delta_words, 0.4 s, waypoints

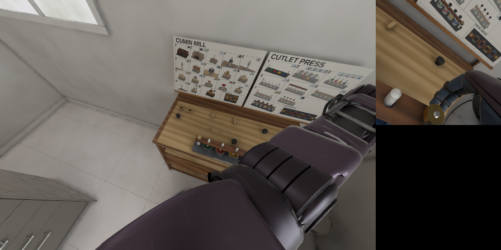R 395 645 209, 0 100 0, 57 0 82, 21, tips 13 22 104, 20 56 105, 5 55 104, -8 36 47, -18 35 43. Base. Head -30 57. Camera 765, 0 84 54, 100 0 0

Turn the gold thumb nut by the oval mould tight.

R right 1 down 1 near 1 cw 1 close 2t500499500i500501500m500501500r500499500l501499501 B500500500
